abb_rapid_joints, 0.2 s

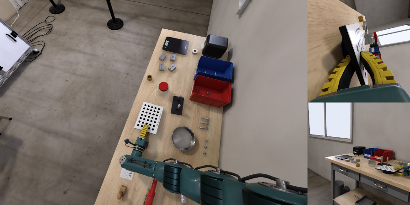R joints -9 7 16 35 104 92 33, 301 -167 42, 0 -98 -19, 0 -19 98, 8. Torso joints 529. Base. Camera 216 -53 820, 10 -35 -93, -96 -29 0
MoveAbsJ [-8.7,7.0,15.8,34.8,103.7,91.5,33.3], vmax, fine, tool0;
g_MoveTo 8.3;
Set_torso [529.1];
Set_base [0.0,0.0,0.0];

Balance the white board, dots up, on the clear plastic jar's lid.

MoveAbsJ [-9.5,5.2,17.8,35.9,101.0,94.5,31.9], vmax, fine, tool0;
g_MoveTo 2.3;
